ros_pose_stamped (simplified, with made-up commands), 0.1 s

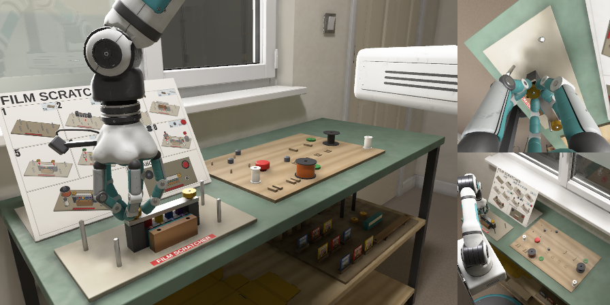R 272 575 846, 0 0 -100, 43 -90 0, 26, tips 0 -20 146, 17 -6 147, 14 14 147, -12 20 147, -14 -15 144. Base. Camera -280 626 1103, 88 -37 -29, -39 -92 -2
pose: {position: {x: 0.2722, y: 0.5751, z: 0.8464}, orientation: {x: -0.975, y: -0.221, z: 0.000, w: 0.002}}
gripper: {position: 0.0258}
thumb: {thumb_x: 0.0000, thumb_y: -0.0195, thumb_z: 0.1463}
index: {index_x: 0.0175, index_y: -0.0056, index_z: 0.1466}
middle: {middle_x: 0.0138, middle_y: 0.0145, middle_z: 0.1471}
ring: {ring_x: -0.0116, ring_y: 0.0200, ring_z: 0.1470}
little: {little_x: -0.0139, little_y: -0.0151, little_z: 0.1442}
base: {forward: 0.0000, left: 0.0000, turn_left: 0.000}

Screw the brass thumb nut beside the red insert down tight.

pose: {position: {x: 0.2719, y: 0.5742, z: 0.8457}, orientation: {x: -0.975, y: -0.222, z: 0.001, w: 0.001}}
gripper: {position: 0.0353}
thumb: {thumb_x: 0.0000, thumb_y: -0.0250, thumb_z: 0.1458}
index: {index_x: 0.0230, index_y: -0.0081, index_z: 0.1456}
middle: {middle_x: 0.0163, middle_y: 0.0210, middle_z: 0.1460}
ring: {ring_x: -0.0156, ring_y: 0.0240, ring_z: 0.1470}
little: {little_x: -0.0219, little_y: -0.0146, little_z: 0.1447}
base: {forward: -0.0001, left: -0.0001, turn_left: 0.000}
